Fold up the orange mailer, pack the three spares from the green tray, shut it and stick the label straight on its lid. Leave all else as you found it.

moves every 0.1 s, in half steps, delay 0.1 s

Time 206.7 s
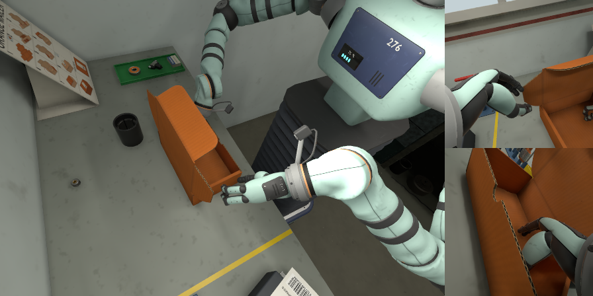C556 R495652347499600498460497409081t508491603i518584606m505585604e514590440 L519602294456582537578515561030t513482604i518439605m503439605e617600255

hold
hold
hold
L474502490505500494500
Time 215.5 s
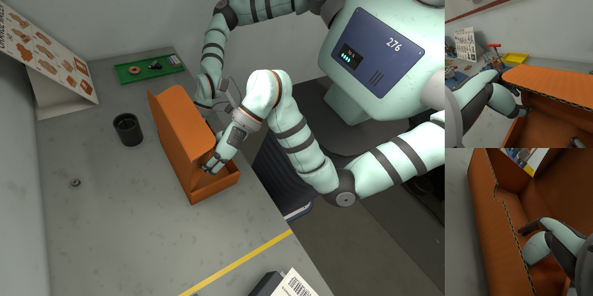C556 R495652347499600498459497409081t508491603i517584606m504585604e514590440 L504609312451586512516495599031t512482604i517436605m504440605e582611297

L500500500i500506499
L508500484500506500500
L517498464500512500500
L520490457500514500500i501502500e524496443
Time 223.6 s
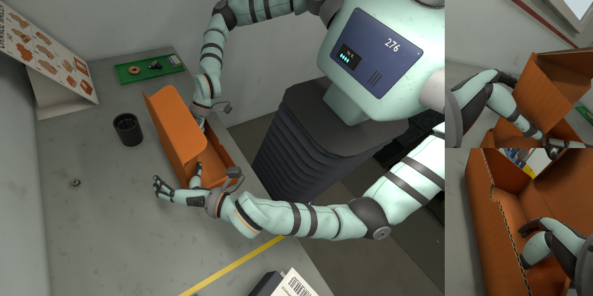C556 R494651346499600497459497409081t513488602i518581604m503582605e514590440 L486619306458534584589497545080t513521598i518415606m503415606e598615282

Rt499516504m501492501 Lt502493503
Rt499518504 Lt502491504
R503508504503500499500t500513502i500499500m500494500 L503496499t499490504
R505516504504500497500t501512501 L504496500t501491504
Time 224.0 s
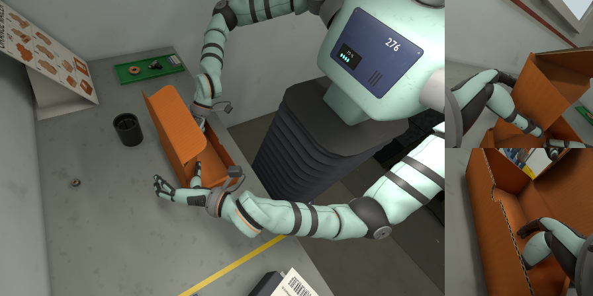C556 R495651347498600496459496409073t513492603i517576605m504578605e514590441 L486619306458534584589497545080t514518599i518415606m503415606e598615282

R505518504t501513501m500495500 Lt500492503
R503518504t501513501 L500500500t503494502
R501518503500500500500t502513500 Lt503495501
Rt502514500m501493501 Lt504497500
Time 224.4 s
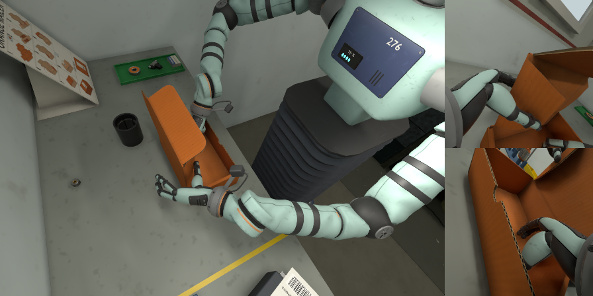C556 R495651347500600498459498409067t512497604i517576605m503578604e514590440 L487619306458534584589497545080t514509604i518415606m503415606e599616282

Rt502515500 Lt502498500
Rt502516500m500492501
Rm500491501 Lt501499500
R502516501t502516500 L499498497t500499500
R502498501m500490501 L507498490t500499499
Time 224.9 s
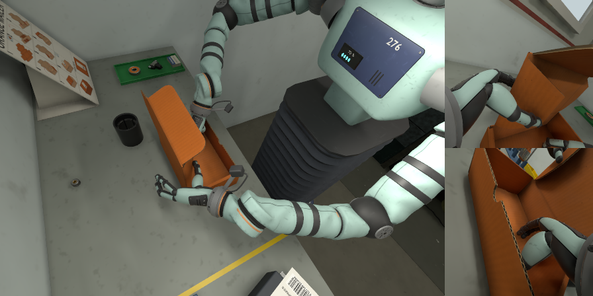C556 R495651347499600499459498409064t512500604i518576605m503578605e514590440 L487619306458534584589497545079t517507604i518415606m503415606e599616282

R502472501t501515500 L517498482t501500499
R502450501t500507500 L524498476t500500499
R504438502t499493500m500503499 L531496477t499501501
R505438503t499489500m500506499 L537496473t496503501
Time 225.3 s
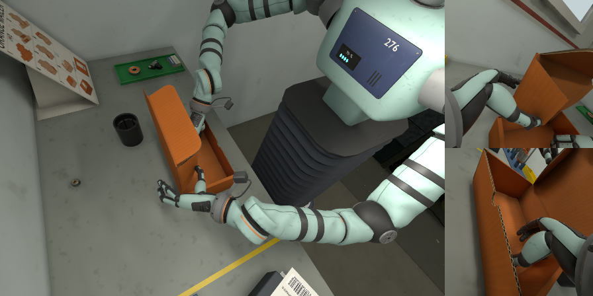C556 R495646347500600498459498409045t514515604i518576605m503569606e513587441 L489619302458534584589497546079t517506603i518415606m503415606e602616279

R503442504500502500500 L541496468
R498446508497504496500m500504500 L543496465499500502500t497502500
R493452514494506493500t500497500 L546498468496502500500t499499501
R489458524491508491500 L556494489481504498500t499498501
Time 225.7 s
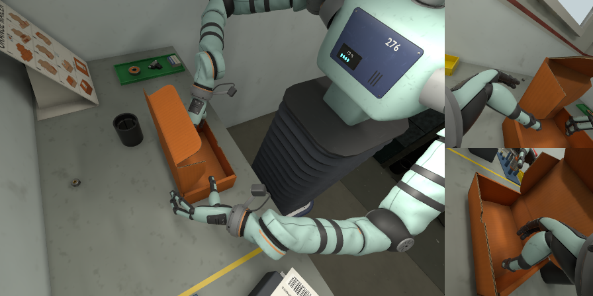C556 R495634349500600497458498409058t513505604i518576605m503575605e511580444 L498619295458534584589498546080t514510604i518415606m503415606e610617275

R486466535487512490500 L566486511467508496500t500497501
R484472543484516486500 L572484529457510493500e545492475
R482478549483518483500 L575484537452510493500
R480480552482518483500 L576484540450512494500
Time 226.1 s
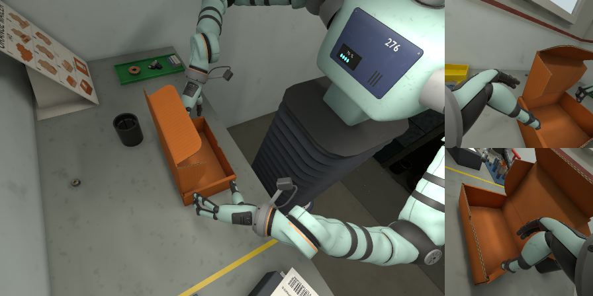C556 R492627354506599490451494413060t513503604i518576605m503576605e513575453 L510618295462550578590503542080t513508604i518415606m503415606e621616269

R478482552480518482500 L571484542448514493500
R477484549480518482500 L550490545451516492500
R476484546480518482500 L522498548453518491500
R473484545480516482500 L495506553452522489500
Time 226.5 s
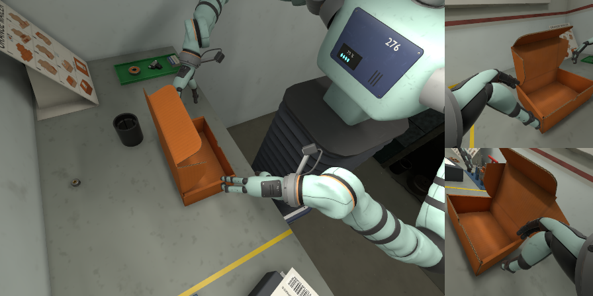C556 R487622366519594471437489423060t513503604i518575605m503576605e518571465 L526616305471580552594514530079t513507604i518415606m503415606e626612264

R469484538479514484500 L476510557455526488500
R461488531477512483500 L467514557458528487500
R459490523478510481500 L465516556458528487500
R455488516476508480500 L455522545461524489500
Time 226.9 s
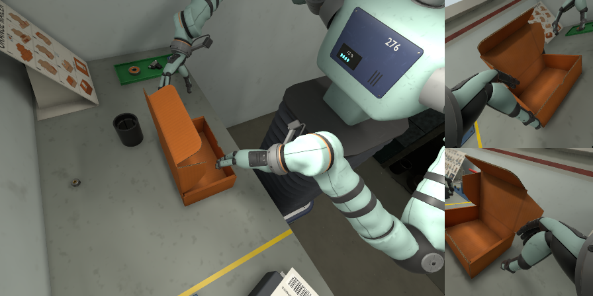C556 R480619374527585454427487433060t513503604i517575605m503576605e522570471 L523620316486596525599512507079t513507604i518415606m503415606e608608265

R453490511475506482500 L446530530469522490500
R454492505477506483500 L454542518479518493500
R454494499479504484500 L468556507489510495500
R456496490480504486500 L484566501495504497500
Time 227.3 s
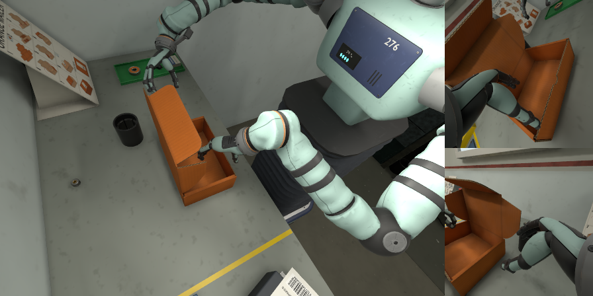C556 R469617376536570439422487439060t513503604i517575605m503576605e523579468 L512627323497600502599503488079t513507604i518415606m503415606e592603272

R457500480484504488500 L496570498
R457504469488504488500 L504576497
R454506461492504489500 L503584493t494482507
R452506456493504490500e476522423 L501556494t498491503
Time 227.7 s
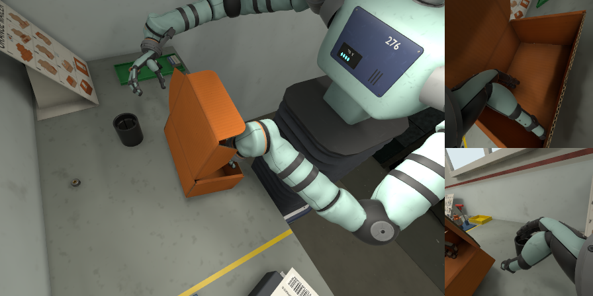C556 R459617373542557429419488442060t513503604i518575605m503576605e519587456 L510642324501600499599499486080t515514602i518415606m503415606e591607276

R456506457493502492500e478522410 L504532497t499498501
R459506461493502492500e476508400 L505522503
R462506463493504492500e474494395 L505520503
R478504472496502494500e485486424 L504518500
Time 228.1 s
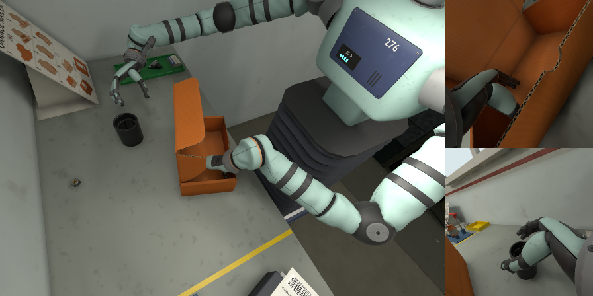C556 R448619363545549426418491444060t513503604i518576605m503576605e514591437 L509651323498600500599502486079t512506605i518415606m503415605e595610278

Re493494468 Lt501500500
hold
L504518500501502498500m502500501
Lt502500500m502500501
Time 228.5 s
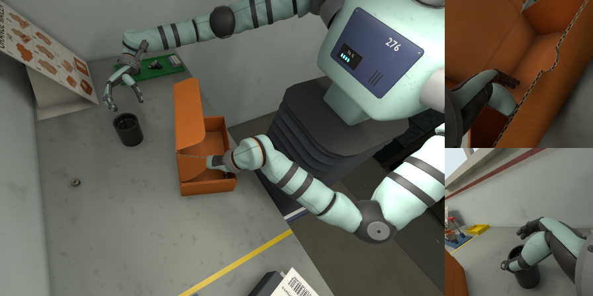C556 R445620360546546424417492445060t513503604i518575605m503576605e512589428 L509651323497600500599502486079t512507604i518415606m502415605e594611278

Li500500499
Lm503500501
hold
Lt502499501i500499500m503500502
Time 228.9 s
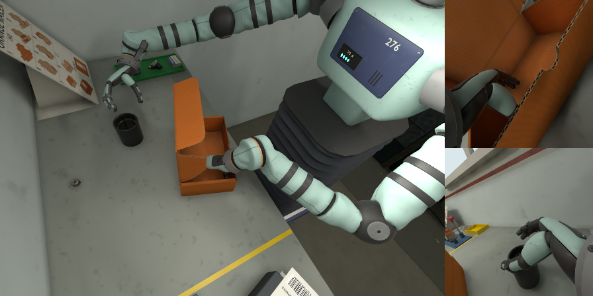C556 R445620360546547424417492445060t513503604i518575605m503576605e512589428 L509651323497600500599502486079t512507604i518416605m502415604e594611278

R504496502
hold
R503496499
hold
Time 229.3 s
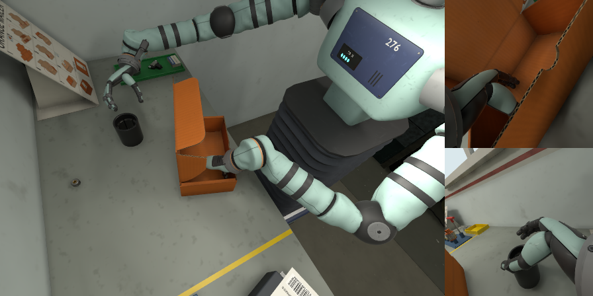C556 R445619360546547424417492445060t513503604i518575605m503576605e512590429 L509651323497600499599503486079t513507604i518414605m503415605e595611278

R500498500
R507498512500506500500
R526498534501518503500 Lm503500501
R544496552500526504500
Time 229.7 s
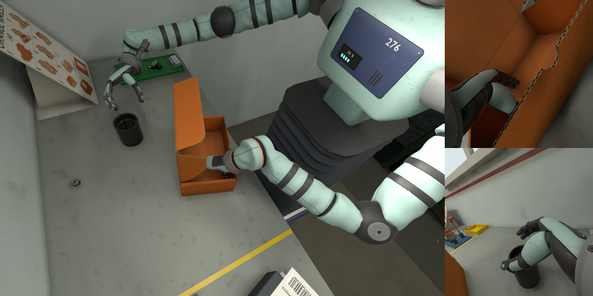C556 R446619360545547424417492445060t513503604i518576605m503576605e513591432 L509651323497600500599503486079t513507604i518414605m503415605e595611278

R557496562498530504500
R568496572496536503500 L504520502
R569496556496536505500
R549500509496522503500 L506522501t501498501m503499502
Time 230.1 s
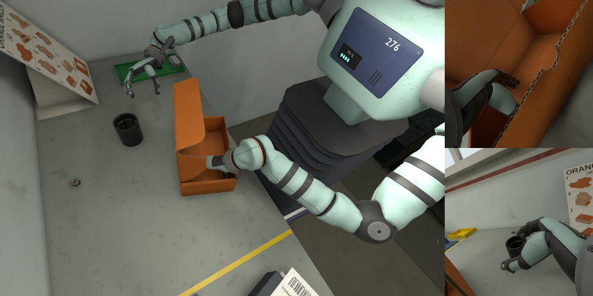C556 R457619374523548416406489468060t513503604i517575605m503576605e527595462 L509651323497600499599503486080t513508604i518414605m503415605e595611278

R529504471497510501500e491464514
R522506462499504502500e478462501 L504524500
R529504471500500504500e479460501
R539502487499498506500e486452511 L504526500
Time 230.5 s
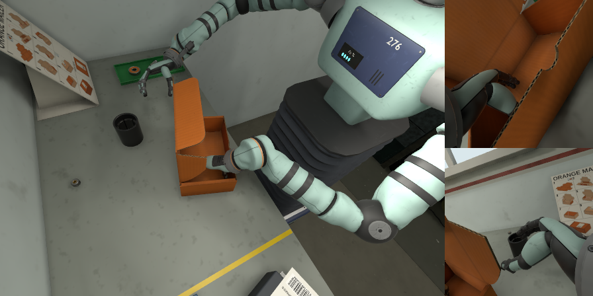C556 R465620372512547413403486480060t513503604i517575605m503576605e528587469 L509651323496600499599504486080t512507604i518414605m503415605e595610278

R547498498498498510500
R551500500499500513500 Lt502498500
R541500497499500511500 L504528500
R521500497 Lt502497500
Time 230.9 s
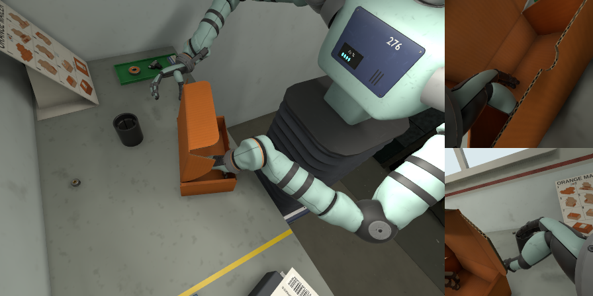C556 R474620371509547412404480479058t512505604i517575605m503576605e526577472 L509651323496600499599504486080t512507604i518414605m503415605e595611278

R506500496499498502500t501495500
Rt501493500
Lt502498500m503499502
R504500495t502492500 Lt501501499
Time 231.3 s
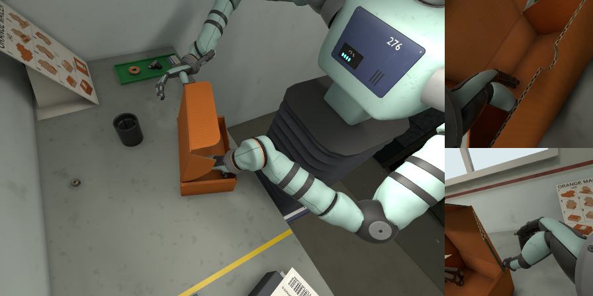C556 R478621371507547412405476480056t512507605i517575605m503576605e526577473 L509651323495600499599505486079t513506603i518414605m504415605e595611278

R516500490500500500500t502492500 Lt501504498m503498502
R525498485t502492499
R524496478501500498500t502492499
R517494477502500496500
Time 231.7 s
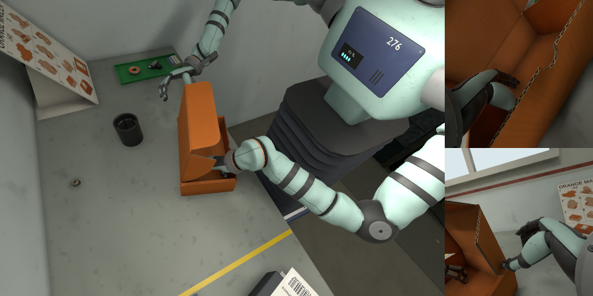C556 R480621370507547412405475480059t512504605i517575605m503576605e526576472 L509651323495600499599505486079t513507602i518414605m504415605e595611278

R509496486
Rt502497500
Rt502499500
hold
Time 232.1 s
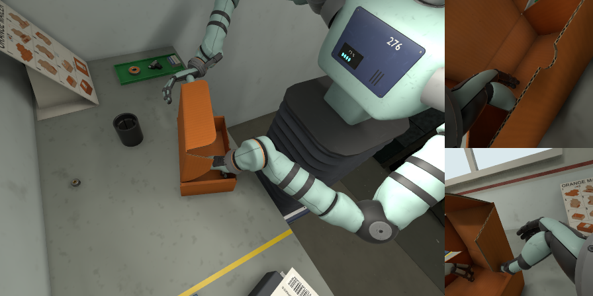C556 R483620367507547412405477480064t512499604i517575605m503576605e524574471 L509651323494600500599506486079t513507602i518414605m504415605e595611278

R499498493499500497500t501504500i500495500m500495500 Lm502497502
R503494484497500492500t500506500i500494500
R502492477494500489500t500506500i500494500m500495500
R499492473493500488500t500506500i500495500m500495500 L504526500
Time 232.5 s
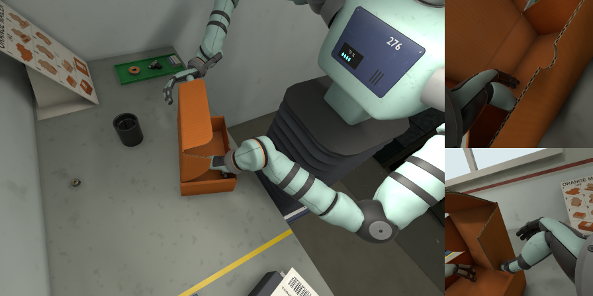C556 R484619365509546412404479479057t512502604i517572605m503572605e523574470 L509651323494600499599506486079t513507602i518414605m504415605e595611278

R497494474493500488500t501506500i500495500m500495500
R494496475493500488500t502506500i500495500m500495500 Lm503497502
R490496473493502488500t502506500i500495500m500495500
R489498473493502488500t502506500i500495500m500495500
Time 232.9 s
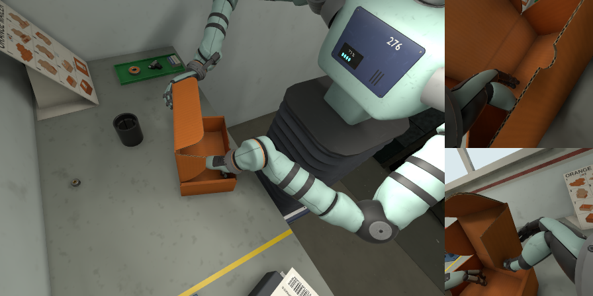C556 R484618360513540409403487480046t511507604i517566605m503566605e522576467 L509651323494600499599506486079t513507602i518414605m503415605e595611278

R486498474494500489500t502506500i500495500m500495500 Lm503496502
R484500477498500490500i500496500m500495500
R485500480499502493500t502501500i501500500m500495500
R485500484499502493500i500502500m500495500 Lt500502501i500501500m501499501
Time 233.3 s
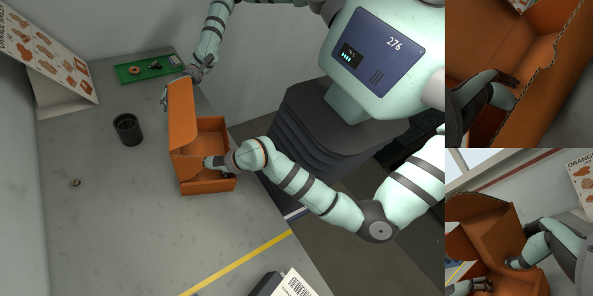C556 R482618355516535408402495481037t511511604i517560605m504560605e519578463 L509651323494600499599506486080t513507602i518414605m504415605e596611278

R484502486501500494500i500502500m500495500 Lt500495503i500505501m500502500
R485504489503500495500m500495500 Lt500488503i500509502m500505500
R489502490502500496500m500495500 Lt501482503i500510502m501506500
R491502491502502496500m500495500 L505526498502500496500t502484503i500506501m501504501
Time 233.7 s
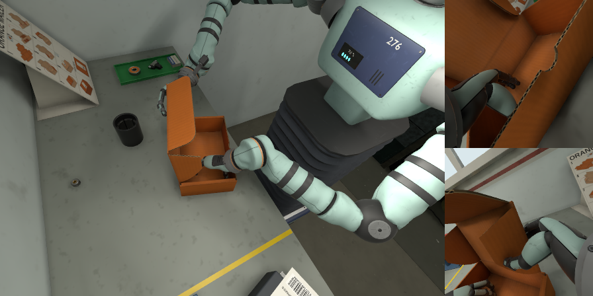C556 R479618352518534408402499481037t512509604i518562605m504554605e517577460 L509651323497600499599503486080t511509603i518418606m502415604e595610278

R491502491502502496500m500495500 Lt502488503i500503501m501503501
R492502494m500495500 Lt502491502i500502500m501502501
R494502495501500498500m500495500 Lt502493502i500501500
Rm500495500 Lt502494502i500501500m502502501
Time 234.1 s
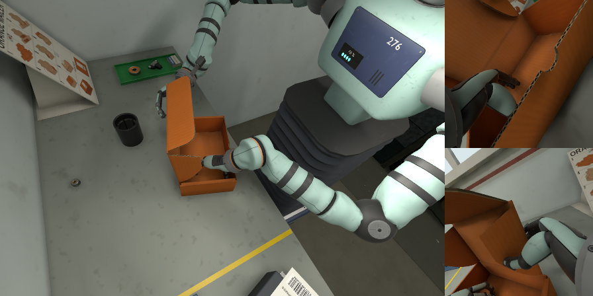C556 R478619351518534408402501481034t513509604i518562605m504548605e516577458 L509651323497600500599503486080t511509604i517417606m502415604e594610278

R497500496t500507500i500498500m500499499 Lt502495501i500500501m502501501
R497500496t501524496i500487497m500495496 Li500499500
Rt503539488i499477492m501490493
R497500496t504541483i499476490m501489493 Lt502496502
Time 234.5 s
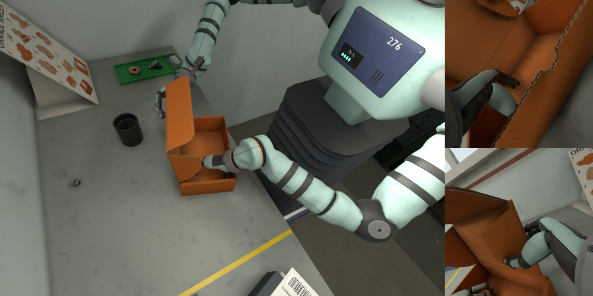C556 R477619351518534408402502481023t513514604i518558605m504543604e516577458 L509651323497600500599503486080t511509604i517417606m502415604e594610278

Rt503527488i500485494m500489494
Rt503528486i500486494m500481491
Rt503529485i500484493m502480490 Li500499500
R499498497499500497500t503531483i498484492m502479489
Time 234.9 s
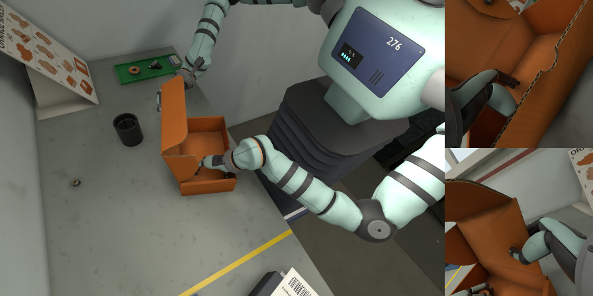C556 R477619351518534408402502481002t514529602i518544601m503542603e516577458 L509651323497600500599503486080t511509604i517417606m502415604e594610278

Rt504534481 Lt502496501
R500500496500500500500
hold
Lt502496501
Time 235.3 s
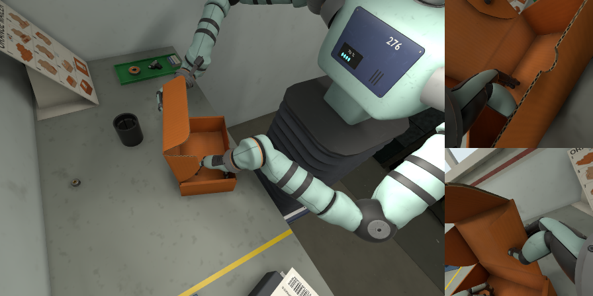C556 R477619351518534408402502481001t514526603i517542601m504539605e516577458 L509651323497600500599503486080t511509603i517417606m502415604e594610278

hold
hold
Rm502480486
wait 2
Rt502522491i500491495m501487492 Lt502489503i500507500m501505502
Rt500504499i500499499m500498499 Lt502472504i500517501m501511502
Rt500499500i499501500m500501500 Lt503455500i500529499m502517501
Ri498502500m500502500 Lt504447496i500533498m502519500
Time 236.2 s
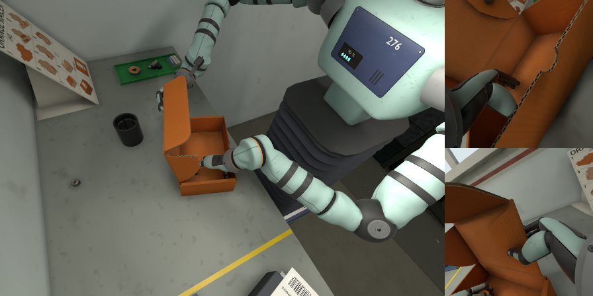C556 R477619351518534408402502481002t514525603i520541601m504539605e516577458 L509651323497600500599503486080t511509603i517417606m502415604e594610278

Rt500500499i499502500m500502500 Lt505449494i500530497m501516499
Rt500499500i499503501m500503500 Lt506453489i500525494m500510498
Rt500494500i500510502m500512500 Lt506460488i500510496m500505499
Rt500489501i500518503m500523499 Lt504507498i500473502m500488502
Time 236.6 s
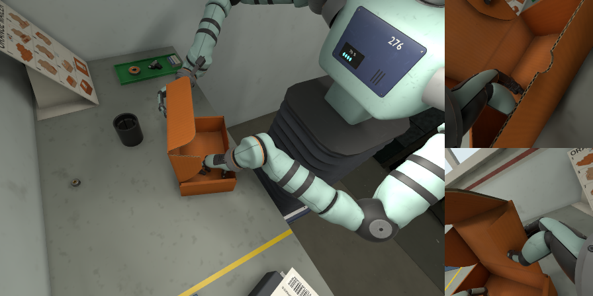C556 R478619351518534408402502481009t513522603i517544602m503543606e516577458 L511651324500600500599500485036t509491606i517450603m503435604e594610278

Rt500483500i500524502m501527497 Lt505526500m500486502
Rt500478500i500524502m501525498 Lt503540502i500470503m500483503
Rt500478498i500517501m500514500 L501500498t503539499i501473500m500486501
Rt500483498i500508500 L503502499499500497500t503538497i501477499m500490501
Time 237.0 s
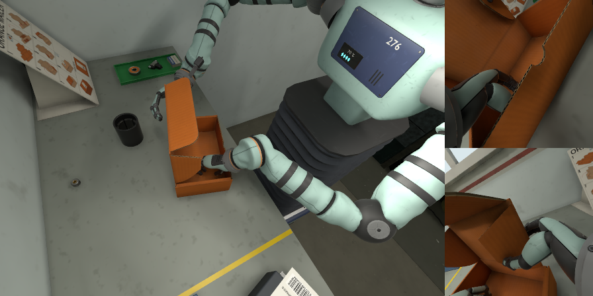C556 R477619351518534408402502481053t513505604i517569605m504572604e516577458 L509651324498600500599502485034t513479603i517436605m504427605e594610278

Ri500501500m499500501 Lt501526494i500495499m500498500
Rt500497500 Lt500513496i500505501m500499501
Rt500502500 Lt501509497i500507501
Rt500505501 Lt501505498i500505501
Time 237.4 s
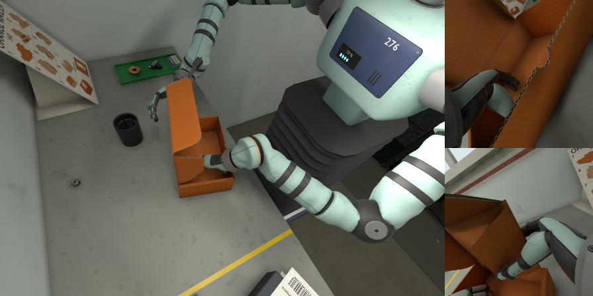C556 R476619350519534408402503481076t513488602i517577606m503577605e516577458 L508651324498600500599502485073t514508603i518419604m504425604e594610278

Rt500507501 L505504498t501503498
R504496500t500508501 L507520494t500500498
R508496502t500508501 L511532492501498498500t503499499m499496501
R506496511t500506501 L511532492502498496500t500496499
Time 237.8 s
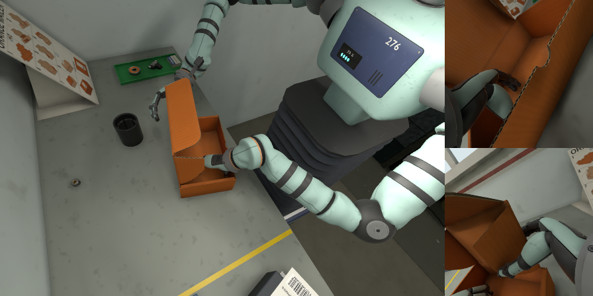C556 R477619351519534408402502481070t512494603i517576606m503576605e516577458 L509651324497600500599503485071t514508602i518423605m504425604e595610278

R502500523t500505501 Lt501498500
R503500528 L508532493t498499499i500503500m499497502
R504498529t500502501 Lt501500500
R504498535t500499500 Lt498499500i500504500m499497503
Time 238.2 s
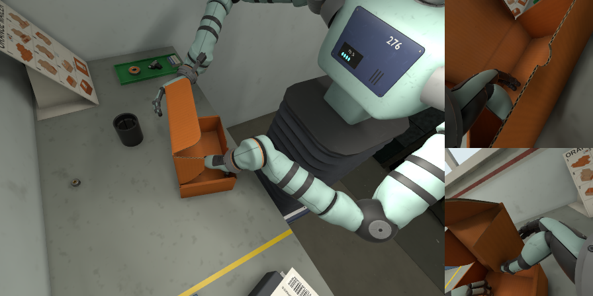C556 R479619356518534408402502481063t512500604i517576606m503576605e518577462 L509651324497600501599504485071t514506601i518421605m504423604e595611278

R507500543t500499500 L508522493t501499500
R508500548t500501500 L508488493t500498500i500505501
R510498549504496502500t500502500 L508448493t503499500m499497503
R512496545512488503500 L509414495501502498500t501499501i500499500m500500501
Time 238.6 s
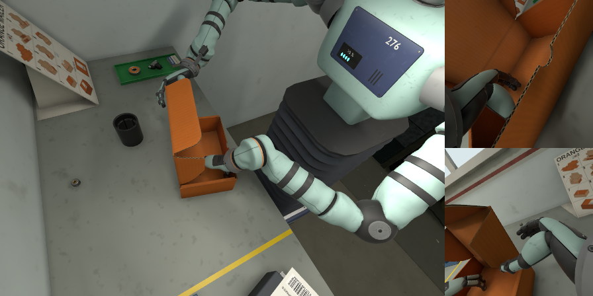C556 R479619366518534408402503481064t512500605i517576606m503576605e525578471 L510650323498600500599502485067t513503602i518425605m503421606e595610277

R512498541518484504500 L520406496501504498500t499495503m501503499
R507500536524482505500 L540414494499508497500
R499500530527484504500 L555428486499510497500t498496502
R497498516517492501500 L556444469501502498500m500501499
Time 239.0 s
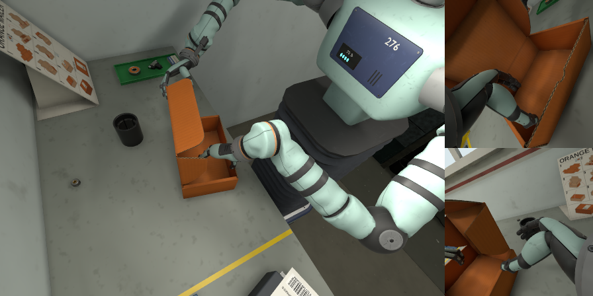C556 R481620375527547416404503471062t513502605i517576606m503576605e529575477 L514632322499600500598501482064t514500604i518424605m504423606e594605272

R500496504506498501500 L550460450502488496500
L536472433502470496500t500499500
R503498499 L524480421501458498500
L517482411507460499500
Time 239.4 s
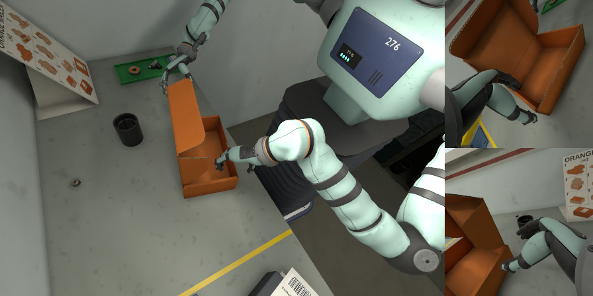C556 R481620378529553421405504468062t513502605i517576606m503576605e528570477 L524623312500600501600500491062t513498605i518424605m504424605e601601263

L517480402513470500500
L519480394520482500500
L517480402523492502500
L512486442514498502500
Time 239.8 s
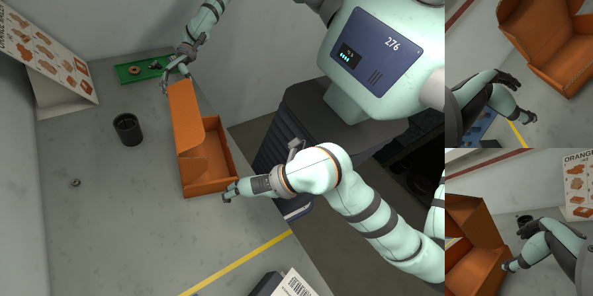C556 R480620378529553421405504468062t513502605i517576606m503576605e528570477 L528620291499599511599499514061t513498605i518424605m504424605e614597254

L507494481
hold
hold
hold
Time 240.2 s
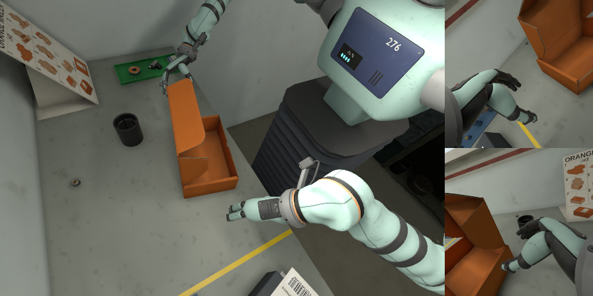C556 R481620378529553421405504468062t513502605i517576606m503576605e528570477 L529618284498598518599499515061t513498605i518424605m504424605e619595252

hold
L504498500
R504496500 L507496499
hold
